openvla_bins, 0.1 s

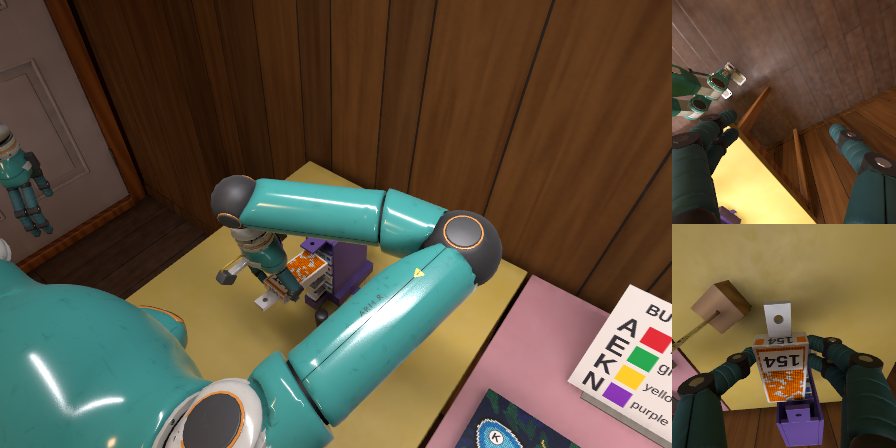R -100 105 813, 14 58 80, -72 -50 49, 50, tips 0 -36 145, 12 30 146, -12 31 146. L -607 -32 951, 5 69 72, -31 -68 67, 102, tips 0 60 146, 12 -59 147, -12 -59 147. Base. Camera 832, 0 -69 -72

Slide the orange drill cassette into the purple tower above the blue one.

127 127 129 127 123 125 70 128 128 128 128 128 128 128 128 128 128 128 128 128 128 128 207 128 128 128 128 128 128 128 128 128 128 128 128
